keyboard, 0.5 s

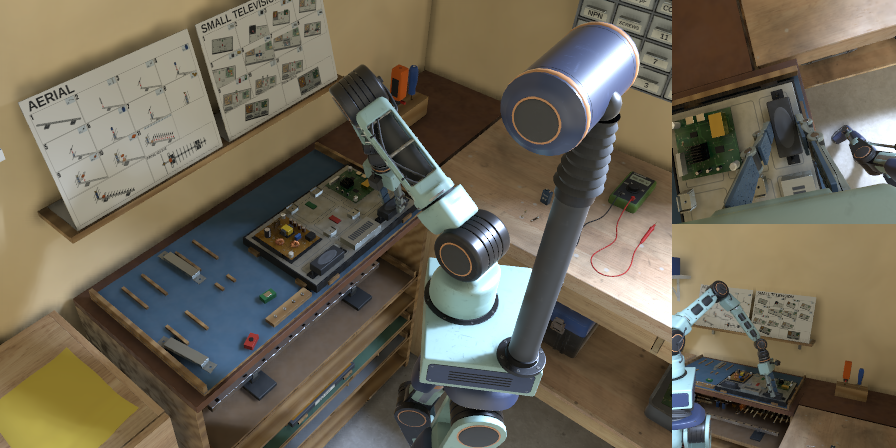R 176 1231 1435, 22 94 27, 76 1 -65, 39. Base. Camera 1299, 1 68 74, 100 -1 0

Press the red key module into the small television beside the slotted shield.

> r5 s1 z15
